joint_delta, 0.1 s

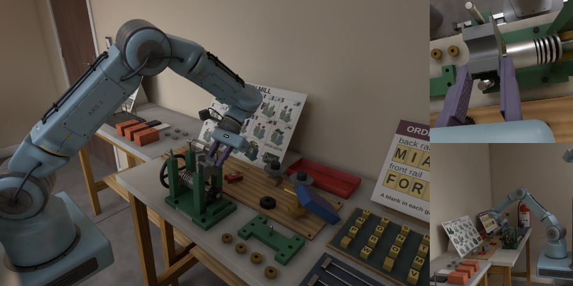R joints 29 41 15 87 -62 123 -50, 462 -186 1010, -72 1 -69, 1 100 0, 31. Torso joints 515. Base. Camera 0 -670 1369, 64 64 -42, 71 -71 -1

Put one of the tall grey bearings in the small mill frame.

R499504500502502493507469 B500500500
